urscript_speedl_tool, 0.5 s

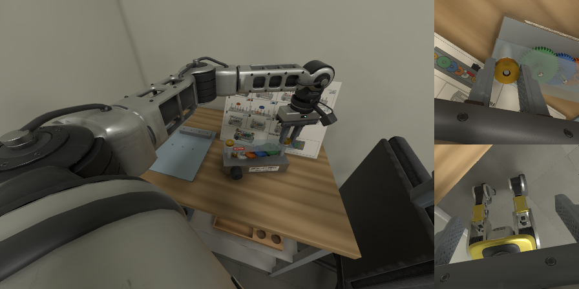R 254 135 30, 0 100 0, 71 0 -71, 110. L 243 329 380, 0 100 0, -99 0 -13, 27. Base. Head 45 43. Camera 459, 0 68 73, 100 0 0

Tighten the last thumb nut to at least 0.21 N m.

speedl(in_tool([0.000, 0.000, 0.000, 0.00, 0.00, 0.00]), a=5) # right
rq_move(0) # right
speedl(in_tool([0.000, 0.000, 0.001, 0.00, 0.00, 2.00]), a=5) # left
rq_move(211) # left
set_base([0.000, 0.000, 0.000])
set_head([0.00, 0.00])
